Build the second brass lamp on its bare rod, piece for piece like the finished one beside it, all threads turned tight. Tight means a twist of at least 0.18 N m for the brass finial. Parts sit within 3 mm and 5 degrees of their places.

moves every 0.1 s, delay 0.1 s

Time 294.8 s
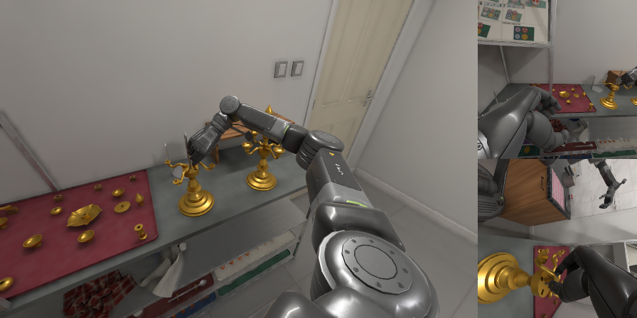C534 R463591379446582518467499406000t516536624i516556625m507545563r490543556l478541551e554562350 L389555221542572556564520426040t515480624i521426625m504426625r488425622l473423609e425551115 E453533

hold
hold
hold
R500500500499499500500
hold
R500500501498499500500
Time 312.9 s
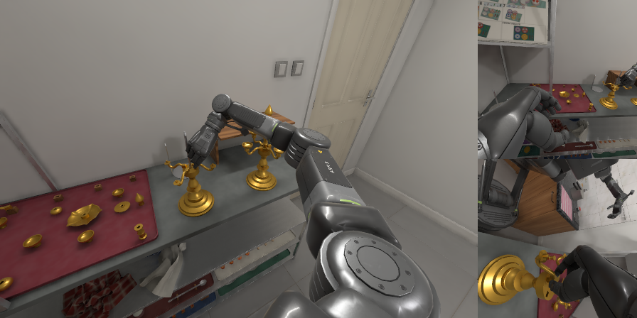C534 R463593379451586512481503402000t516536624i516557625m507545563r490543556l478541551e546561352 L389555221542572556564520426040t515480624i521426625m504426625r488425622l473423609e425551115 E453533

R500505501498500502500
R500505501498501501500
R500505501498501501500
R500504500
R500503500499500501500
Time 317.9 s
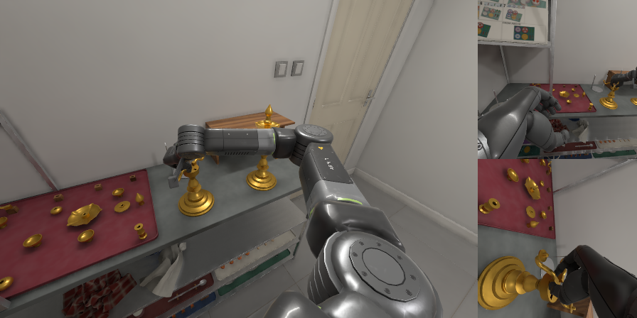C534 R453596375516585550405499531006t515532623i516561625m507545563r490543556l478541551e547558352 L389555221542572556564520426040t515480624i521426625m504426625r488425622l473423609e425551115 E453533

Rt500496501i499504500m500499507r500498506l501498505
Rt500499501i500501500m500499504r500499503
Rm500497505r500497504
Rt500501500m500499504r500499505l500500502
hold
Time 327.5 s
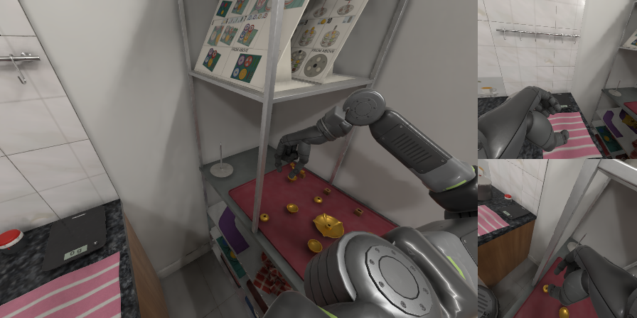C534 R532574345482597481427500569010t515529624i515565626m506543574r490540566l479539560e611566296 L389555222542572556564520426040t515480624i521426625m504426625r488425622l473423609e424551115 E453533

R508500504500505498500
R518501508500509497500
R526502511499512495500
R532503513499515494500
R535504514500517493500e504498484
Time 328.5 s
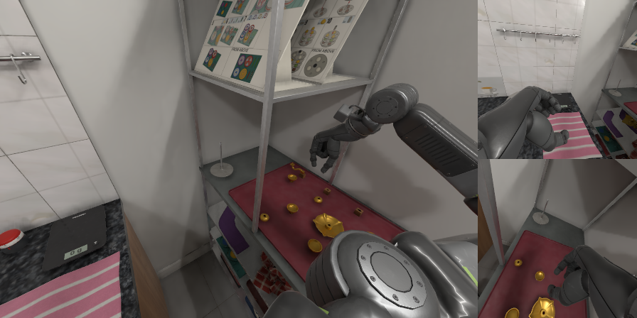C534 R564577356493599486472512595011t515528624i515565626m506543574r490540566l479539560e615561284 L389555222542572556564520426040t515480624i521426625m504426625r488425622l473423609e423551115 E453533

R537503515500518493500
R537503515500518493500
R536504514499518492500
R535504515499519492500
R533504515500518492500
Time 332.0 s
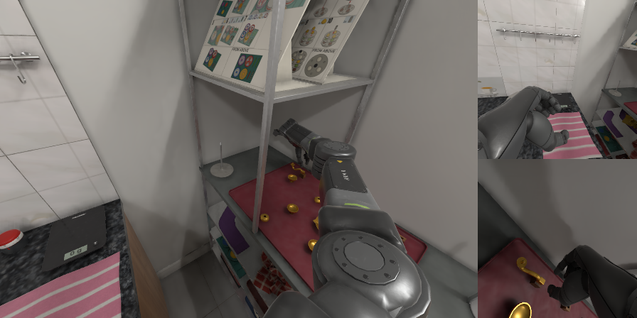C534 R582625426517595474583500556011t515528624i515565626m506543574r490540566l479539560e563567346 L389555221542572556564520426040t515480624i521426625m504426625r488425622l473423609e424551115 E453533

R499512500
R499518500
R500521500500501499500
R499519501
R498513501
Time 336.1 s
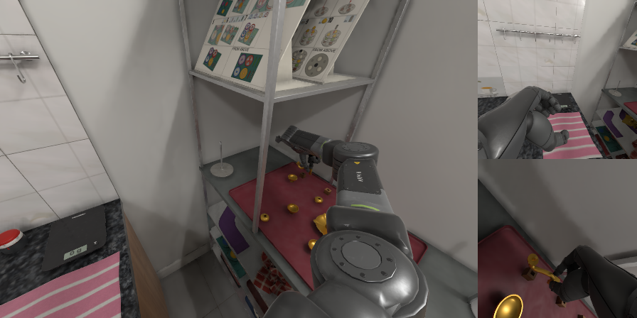C534 R589628415527593476582491556000t515536624i516556625m506545563r489543556l478542551e580563338 L389555221542572555564520426040t515480624i521426625m504426625r488425622l473423609e424551115 E453533

R520499464501500492500
R518499466501500492500
R513499475501500494500
R508499483500500496500
R504499492
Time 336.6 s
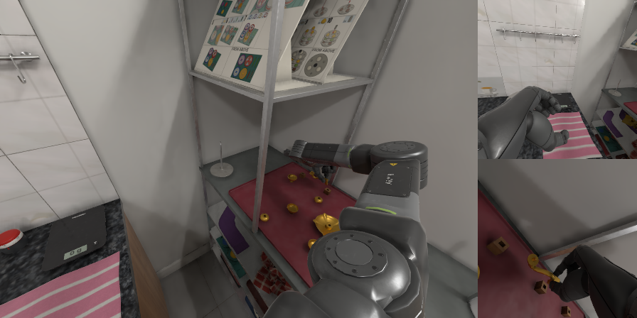C534 R599627399540589479579478557000t515536624i516556625m506545563r489543556l478542551e591557329 L389555222542572556564520426040t515480624i521426625m504426625r488425622l473423609e424551115 E453533

hold
hold
hold
R498500500501500500500
R498502500502500500500
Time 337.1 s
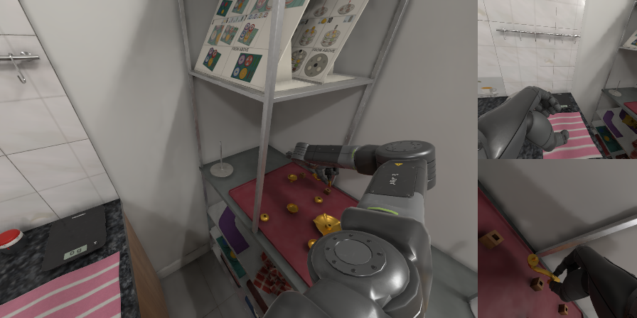C534 R599628397540589479579477557000t515536624i516556625m506545563r489543556l478542551e592557329 L389555222542572555564520426040t515480624i521426625m504426625r488425622l473423609e424551115 E453533

R499505499503501501500
R500507499504501502500
R500506499504500501500
R499504500503500501500
hold
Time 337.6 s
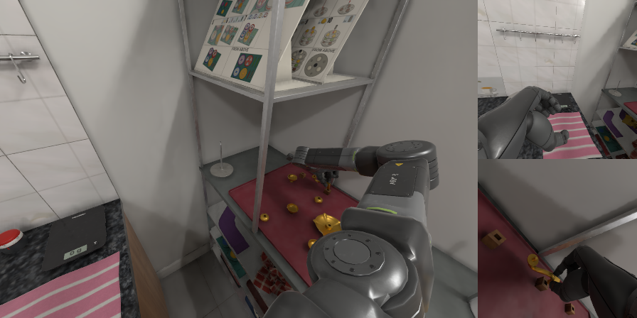C534 R600631397538591484580476555000t515536624i516556625m506545563r489543556l478542551e592557328 L389555222542572556564520426040t515480624i521426625m504426625r488425622l473423609e424551115 E453533

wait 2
R499499500
R499500500
hold
R499500500
R499500500
hold
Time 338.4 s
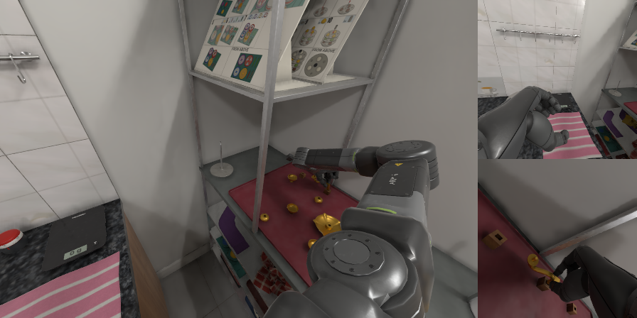C534 R600632397538591484580476554000t515536624i516556625m506545563r489543556l478542551e592557328 L389555222542572556564520426040t515480624i521426625m504426625r488425622l473423609e424551115 E453533

R498499500
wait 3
R499499500
R500499500501500501500
R501499500501500503500
R501499499500501506500
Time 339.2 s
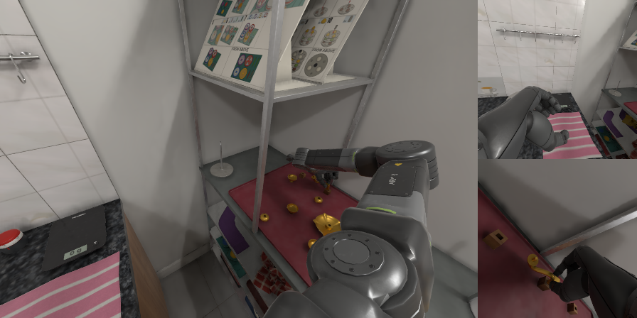C534 R600632397537592485581476554000t515536624i516556625m506545563r489543556l478542551e592556328 L389555222542572555564520426040t515480624i521426625m504426625r488425622l473423609e424551115 E453533

R502499499500501508500
R503499500501501508500
R502499500501500508500
R501499500501500508500
R501499500500500507500
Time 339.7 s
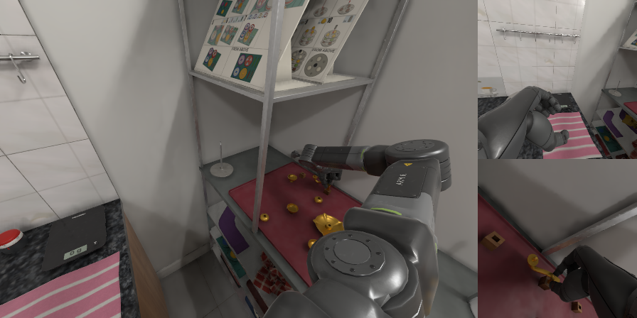C534 R601633397524596485584487553000t515536624i516556625m506545563r489543556l478542551e595554324 L389555222542572556564520426040t515480624i521426625m504426625r488425622l473423609e424551115 E453533

R501500501500501505500
R500501501499501504500
R500501500499500502500
Rt505529486
hold
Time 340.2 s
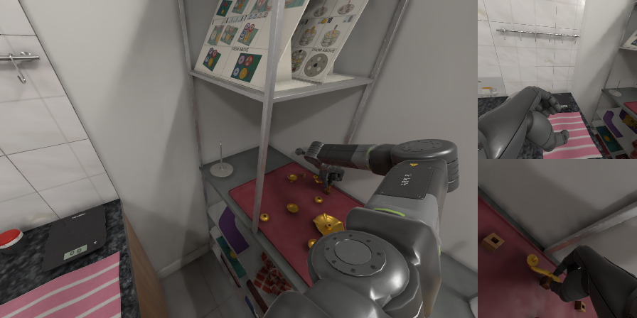C534 R601634397516597484585494553000t515536624i516556625m506545563r489543556l478542551e596554324 L389555222542572555564520426040t515480624i521426625m504426625r488425622l473423609e424551115 E453533

hold
R499501500500500500500
R499503500500500501500
R499505501
R499505501499501501500t504522491i505477489
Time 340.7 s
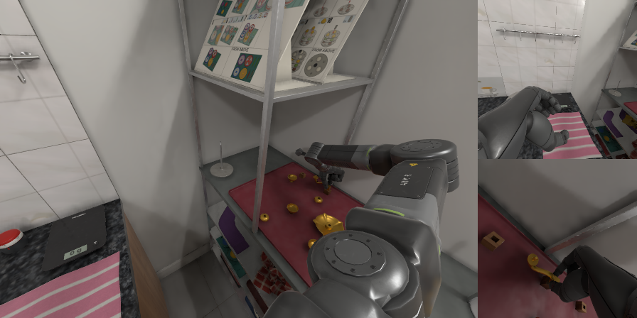C534 R602635397516597484585495553000t515536624i516556625m506545563r489543556l478542551e596554324 L389555222542572555564520426040t515480624i521426625m504426625r488425622l473423609e424551115 E453533

Rt501508498i501492498
Rt500499500i500501500
Rt500499500i500501500
R499499500t500499499i500501499
Rt500498500i500502500
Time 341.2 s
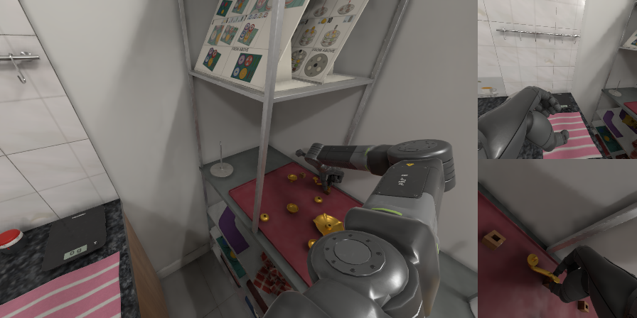C534 R602636397515597483585496552003t515534624i516559626m506545563r489543556l478542551e595554325 L389555222542572556564520426040t515480624i521426625m504426625r488425622l473423609e424551115 E453533

Rt500495500i499506500m500500502r500499501l500499501
Rt500495500i499507500r500499502l501497503
Ri499504499m500499507r500498506l500499504
Ri500501500m500499504r500499504l501498504
Rt501500500m500498505r501497504l501499506
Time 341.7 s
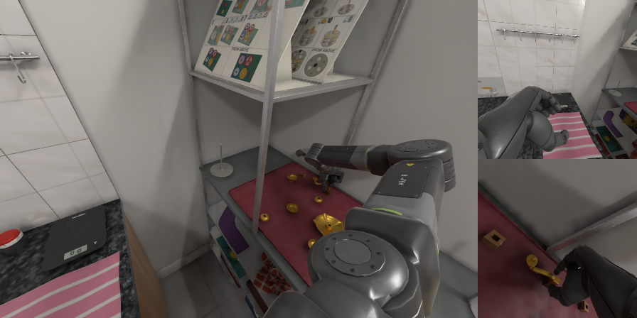C534 R602636397515597483585496552011t515528624i515565625m506544567r490541560l478540554e595554325 L389555222542572556564520426040t515480624i521426625m504426625r488425622l473423609e424551115 E453533

Rm500499504r500499505l501499504
Rm500499504
Rr500501503l500500501
Rm500501502
hold
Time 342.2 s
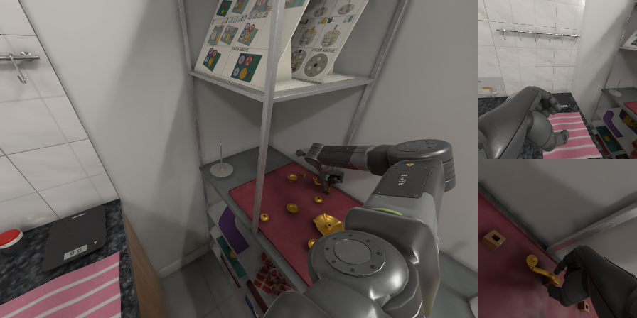C534 R602636397515597483585496552010t515529624i515565626m506543573r490540566l478539559e595554325 L389555222542572556564520426040t515480624i521426625m504426625r488425622l473423609e424551115 E453533

hold
R498499500498499499500m500501501
R498499501494499497500
R498499502491500495500
R497499502488500493500
R497499502485500492500
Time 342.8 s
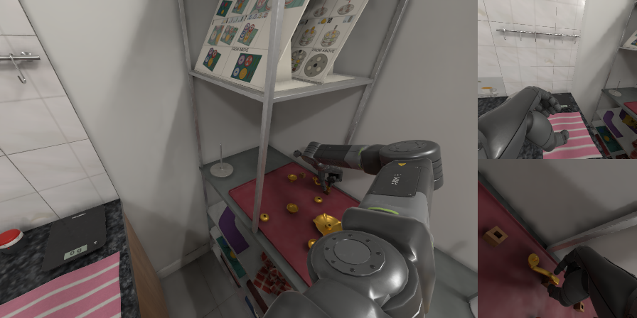C534 R602636397521594472585497553011t515529624i515565626m506544574r490540566l478539559e591557329 L389555222542572556564520426040t515480624i521426625m504426625r488425622l473423609e424551115 E453533

R497499503483499491500
R497499503483499491500
R497499502486499492500
R497499501490500493500
R498499501493500496500
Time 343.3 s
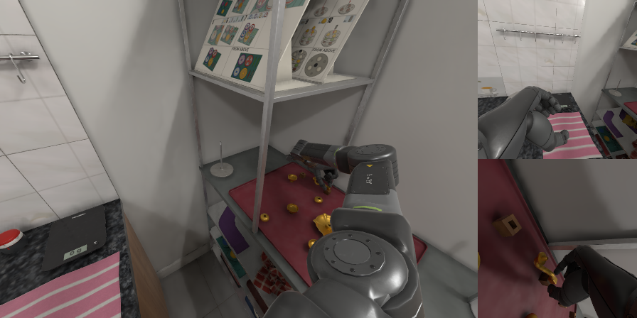C534 R601635397534579449584500554011t515529624i515565626m506544574r490540566l478539559e580565338 L389555221542572555564520426040t515480624i521426625m504426625r488425622l473423609e424551115 E453533

R499499501496500498500
hold
hold
R498500500500499499500
R498502500t500502501i500496500
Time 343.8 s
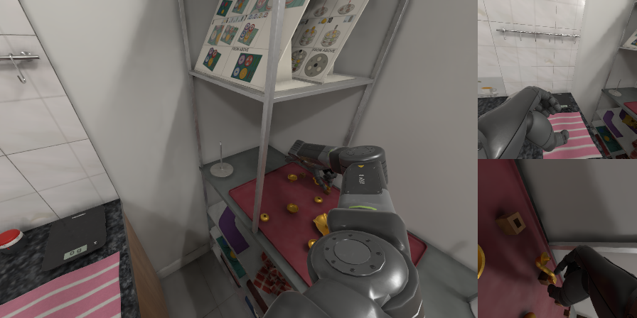C534 R601635397535576446584500555011t515529624i515565626m506544574r490540566l478539559e578566339 L389555221542572556564520426040t515480624i521426625m504426625r488425622l473423609e424551115 E453533

Rt499504501i500494500
Rt500504500i501494500
Rt500506500i501494500
Rt500506500i500498500
Rt500505500i500499499
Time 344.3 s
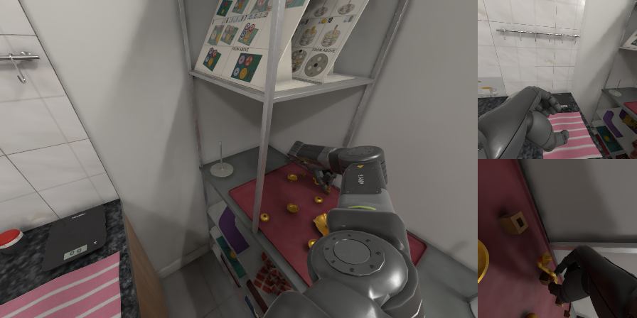C534 R601636397536576446584500555002t515534625i516559626m506544574r490540566l478539559e578567339 L389555221542572555564520426040t515480624i521426625m504426625r488425622l473423609e424551115 E453533

Rt500502499i501495499
Rt501512496i503483495m500500498r500500499l501500499
Rt503523490i505473488m500500497r500500497l501501498
Rt504530486i506467483m500500497l501501497
Rm500500497r500500497
Rm500500497r500500497l500500498
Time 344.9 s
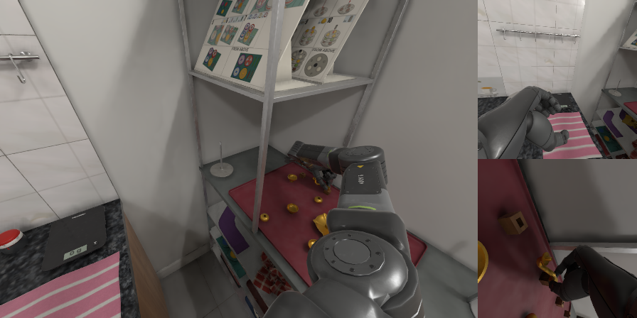C534 R601636397536576446584500555000t515536624i516557626m506544571r490540563l479540557e578567339 L389555221542572555564520426040t515480624i521426625m504426625r488425622l473423609e424551115 E453533

Rm500500497r500500497l500500498
Rm500500497r500500497l500500498
hold
R498498500m500500497r500501497l500501498
R498493500
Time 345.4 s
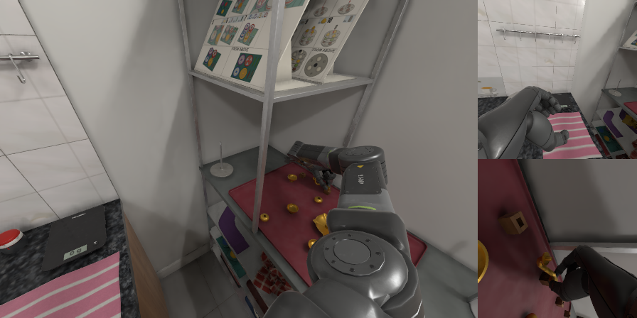C534 R601636397536576446583500555000t515537624i516557626m507544567r490540559l479540553e578567339 L389555221542572555564520426040t515480624i521426625m504426625r488425622l473423609e424551115 E453533

R498486500m500500497l500501498
R498478500501500500500m500500497r499501499
R499472499
R499464499502500501500
R499459499m500501499r500501499l500501499
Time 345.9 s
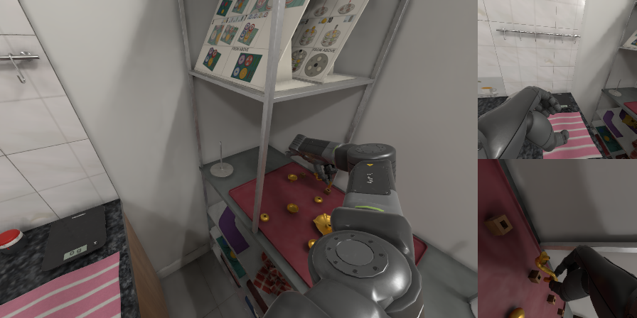C534 R601624397535577448583499555000t515536624i516557626m507544563r490542557l478541552e583562336 L389555221542572556564520426040t515480624i521426625m504426625r488425622l473423609e424551115 E453533

R495466497502500501500
R489477493502500501500
R487485490
R489488489500498500500
R496487485500494500500
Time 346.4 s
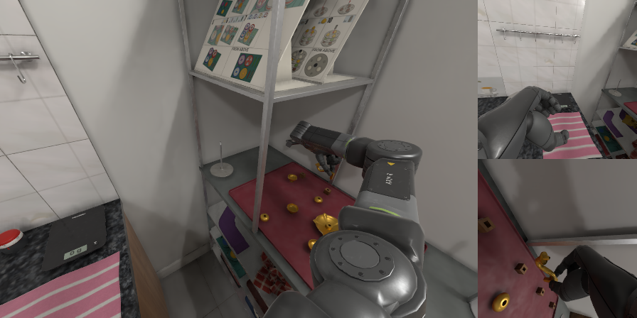C534 R597613394535579450582499557000t515536624i516557626m507545562r490542556l478542551e588558332 L389555222542572555564520426040t515480624i521426625m504426625r488425622l473423609e424551115 E453533

R505483480500489500500
R512478475500485501500e533487464
R515474471500483501500e535488456
R516473470500482500500
R516473470500481499500
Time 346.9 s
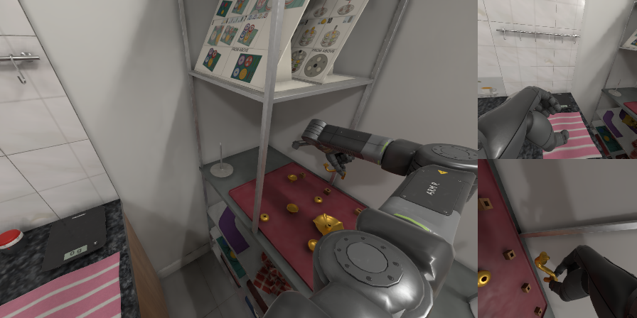C534 R603602381547580462564498577000t515536624i516557626m507545562r490542556l478542551e603552313 L389555222542572556564520426040t515480624i521426625m504426625r488425622l473423609e424551115 E453533

R514473471499481500500
R512473473499482500500
R507473475500482500500
R502473477500481500500
R494473480500481501500
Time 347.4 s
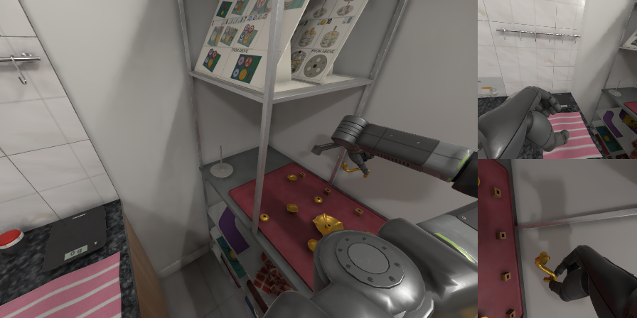C534 R609588368558579481534498594000t515536624i516557626m507545562r490542556l478542551e613546287 L388556222542572555564520426040t515480624i521426625m504426625r488425622l473423609e423551115 E453533

R487474483499481501500e505501465
R480474486499481500500
R474475489500482500500
R469475491500482500500
R466475492500481500500e500503492
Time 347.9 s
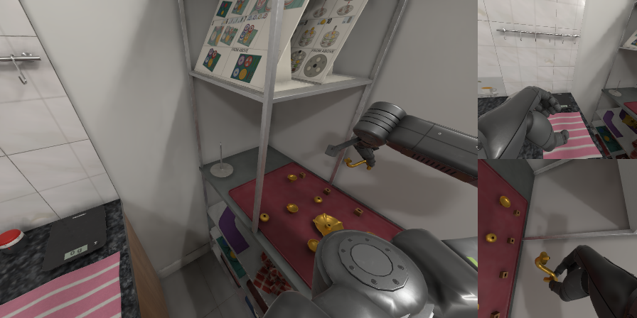C534 R598574361561579501500499600000t515536624i516557626m507545562r490542556l478542551e614545274 L388555222542572556564520426040t515480624i521426625m504426625r488425622l473423609e423551116 E453533

R464475493500481501500e502515500
R464475494499481501500e502518508
R465476494499482500500e501510510
R465475494499481500500
R464475494500481501500
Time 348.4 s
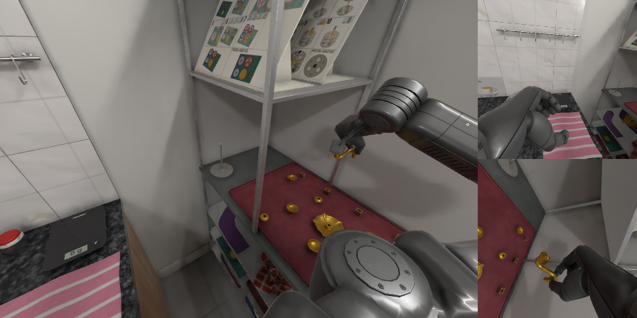C534 R580562358557579522465499594000t515536624i516557626m507545562r490542556l478542551e615550277 L388556222542572556564520426040t515480624i521426625m504426625r488425622l473423609e423551115 E453533

R464475494500481501500
R465475494500481500500
R466475494499481500500
R468478495499483500500e496492516
R472481496499486501500
